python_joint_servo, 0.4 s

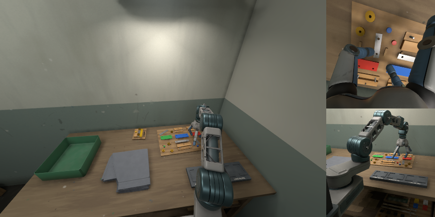R joints 24 -6 51 65 0 64 -80, 688 -219 70, 0 0 -100, 47 88 0, 50, tips 0 -34 157, 125 0 138, 0 35 157, -125 0 138. Torso joints 577. Base. Camera 29 152 772, 85 -10 -52, -12 -99 0
arm.servo_j([0.411, -0.097, 0.896, 1.128, -0.008, 1.120, -1.389])
arm.gripper.move(0.050)
arm.move_thumb(0.000, -0.034, 0.157)
arm.move_index(0.125, 0.000, 0.138)
arm.move_middle(0.000, 0.035, 0.157)
arm.move_ring(-0.125, 0.000, 0.138)
torso.move(0.577)
base.move(0.000, 0.000, 0.000)

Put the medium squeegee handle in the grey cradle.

arm.servo_j([0.415, -0.087, 0.969, 1.059, -0.008, 1.114, -1.403])
arm.move_index(0.124, 0.000, 0.138)
arm.move_middle(0.000, 0.034, 0.157)
arm.move_ring(-0.124, 0.000, 0.138)
